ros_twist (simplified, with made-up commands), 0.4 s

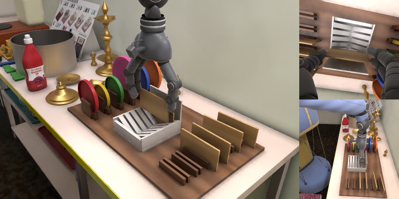R 709 5 120, -1 -1 -100, -59 81 0, 105, tips 0 -68 177, 15 53 178, -15 66 178. Camera 580 -655 471, 16 87 -47, 98 -18 0

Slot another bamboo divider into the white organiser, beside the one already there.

twist: {linear: {x: 0.002, y: 0.000, z: -0.019}, angular: {x: 0.00, y: 0.00, z: 0.00}}
gripper: {position: 0.090}
thumb: {thumb_x: 0.000, thumb_y: 0.000, thumb_z: 0.000}
index: {index_x: 0.000, index_y: 0.000, index_z: 0.000}
middle: {middle_x: 0.000, middle_y: 0.000, middle_z: 0.000}
